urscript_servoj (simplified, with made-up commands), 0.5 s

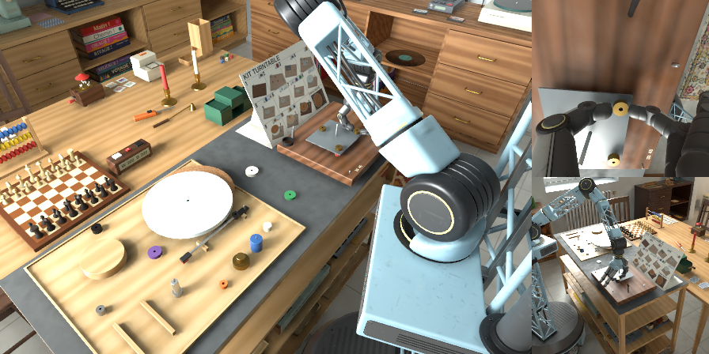R joints 31 58 -54 104 57 52 85, 282 -608 895, -5 2 -100, -96 29 6, 23, tips 0 -24 158, 30 124 157, 0 22 161, -30 121 160. Torso joints 559. Base. Camera 223 590 1709, 25 -70 -67, -95 -32 -1
servoj([0.5387, 1.0203, -0.9421, 1.8207, 0.9929, 0.9049, 1.4768])
rq_move(217)
set_thumb([0.000, -0.024, 0.158])
set_index([0.030, 0.124, 0.157])
set_middle([0.000, 0.022, 0.161])
set_ring([-0.030, 0.121, 0.160])
set_torso([0.559])
set_base([0.000, 0.000, 0.0000])

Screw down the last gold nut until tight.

rq_move(249)
set_thumb([0.000, -0.009, 0.151])
set_index([0.030, 0.115, 0.164])
set_middle([0.000, 0.000, 0.148])
set_ring([-0.030, 0.115, 0.165])
set_base([0.000, 0.000, 0.0002])
